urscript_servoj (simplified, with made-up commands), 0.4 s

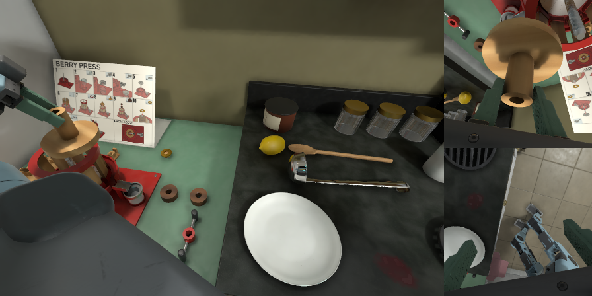R joints 139 58 -75 117 -57 115 -72, 348 -276 1226, 0 0 -100, -64 -76 -1, 110. L joints -11 61 82 122 -81 111 -12, 274 530 1125, 47 -19 -86, 38 93 0, 35. Torso joints 451. Base. Head 33 43. Camera 157 45 1371, 61 40 -68, 54 -84 0
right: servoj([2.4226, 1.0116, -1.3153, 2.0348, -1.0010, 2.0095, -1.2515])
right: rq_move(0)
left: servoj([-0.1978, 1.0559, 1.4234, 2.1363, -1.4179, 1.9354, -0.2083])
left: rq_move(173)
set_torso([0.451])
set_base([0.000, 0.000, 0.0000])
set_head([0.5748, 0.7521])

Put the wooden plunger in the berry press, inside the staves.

right: servoj([2.4225, 1.0114, -1.3157, 2.0365, -1.0010, 2.0087, -1.2505])
left: servoj([-0.2408, 1.0604, 1.4602, 2.0946, -1.4104, 1.9338, -0.2526])
left: rq_move(255)
set_base([0.000, 0.000, -0.0002])
